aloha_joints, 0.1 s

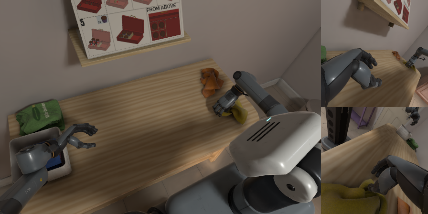R joints 15 57 -14 68 92 -89 -102, 457 -480 802, -1 -6 -100, -5 100 -6, 32, tips 17 23 124, 26 71 125, 6 71 124, -15 72 121. L joints 54 86 -96 98 14 42 118, 503 217 974, -30 -81 -50, -94 35 -1, 43, tips 16 -17 124, 26 -77 125, 6 -77 125, -15 -77 121. Torso joints 707. Base. Camera 66 227 1757, 48 -34 -81, -46 -88 10
[0.947, 1.502, -1.682, 1.714, 0.237, 0.740, 2.052, 0.45, 0.016, -0.017, 0.124, 0.026, -0.077, 0.125, 0.006, -0.077, 0.125, -0.015, -0.077, 0.121, 0.262, 0.990, -0.238, 1.194, 1.607, -1.547, -1.780, 0.34, 0.017, 0.023, 0.124, 0.026, 0.071, 0.125, 0.006, 0.071, 0.124, -0.015, 0.072, 0.121, 0.707, 0.000, 0.000, 0.000]

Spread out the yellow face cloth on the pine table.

[0.947, 1.502, -1.682, 1.714, 0.237, 0.740, 2.052, 0.46, 0.017, -0.018, 0.124, 0.026, -0.076, 0.125, 0.006, -0.077, 0.125, -0.015, -0.077, 0.121, 0.264, 0.987, -0.240, 1.188, 1.606, -1.546, -1.782, 0.34, 0.016, 0.022, 0.124, 0.026, 0.072, 0.125, 0.006, 0.071, 0.124, -0.015, 0.072, 0.121, 0.707, 0.000, 0.000, 0.000]
